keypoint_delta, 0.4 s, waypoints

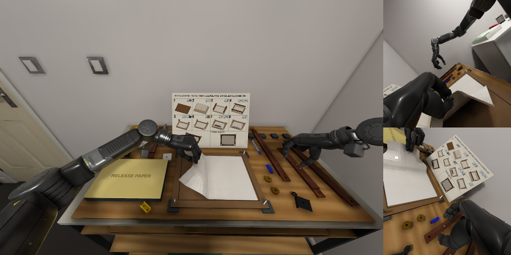R 396 386 327, 0 100 0, -57 0 82, 40, tips 15 19 125, 24 74 126, 7 75 125, -10 40 66, -22 39 60. L 18 412 341, 49 87 -8, -86 50 13, 0, tips 15 -35 123, 22 -46 123, 6 -44 122, -10 -43 56, -22 -41 51. Base. Head 0 30. Camera 530, 0 59 81, 100 0 0

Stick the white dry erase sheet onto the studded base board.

R500500500502500496497500503t500500500i500500500m500500500r500500500l500500500 L536485499501500500501500500t502468484i496512493m498517488r500500500l500500500 B500500500 E499500
